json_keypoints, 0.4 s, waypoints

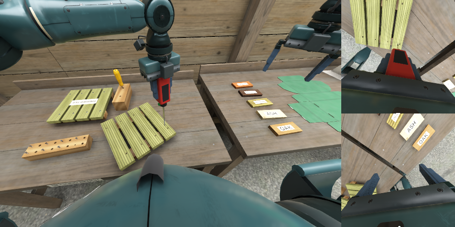R 421 -444 317, 1 1 -100, -64 -77 -1, 110. L 434 -20 260, 0 0 -100, 47 -88 0, 42. Base. Camera 108 -10 503, 67 -8 -73, -12 -99 0
{"right": {"points": [420.0, -444.5, 436.5, 462.4, -393.5, 317.3, 379.6, -493.7, 315.8]}, "left": {"points": [433.3, -20.6, 380.4, 448.5, -47.4, 260.4, 419.2, 7.0, 260.4]}, "base": [0.0, 0.0, 0.000]}

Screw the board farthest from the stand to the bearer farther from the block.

{"right": {"points": [420.0, -444.4, 436.5, 462.3, -393.3, 317.3, 379.5, -493.5, 315.8]}, "left": {"points": [434.3, -33.7, 375.3, 447.5, -56.5, 255.4, 422.9, -10.9, 255.2]}, "base": [-0.1, -0.1, 0.000]}
